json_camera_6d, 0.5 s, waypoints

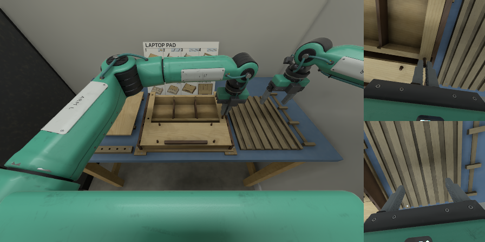R 415 -90 549, 0 62 79, 100 0 -1, 90. L 194 -41 551, 0 62 78, 100 0 0, 7. Base. Head 0 52. Camera 505, 0 -62 -79
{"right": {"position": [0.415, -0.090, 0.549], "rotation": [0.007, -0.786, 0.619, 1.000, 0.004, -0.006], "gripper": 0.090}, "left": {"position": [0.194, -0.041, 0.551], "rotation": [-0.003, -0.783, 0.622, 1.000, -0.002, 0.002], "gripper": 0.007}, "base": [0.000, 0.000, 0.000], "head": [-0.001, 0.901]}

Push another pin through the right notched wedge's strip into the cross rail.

{"right": {"position": [0.415, -0.090, 0.549], "rotation": [0.007, -0.786, 0.619, 1.000, 0.004, -0.006], "gripper": 0.090}, "left": {"position": [0.194, -0.031, 0.563], "rotation": [-0.003, -0.783, 0.621, 1.000, -0.003, 0.001], "gripper": 0.000}, "base": [0.000, 0.000, 0.000], "head": [-0.002, 0.901]}
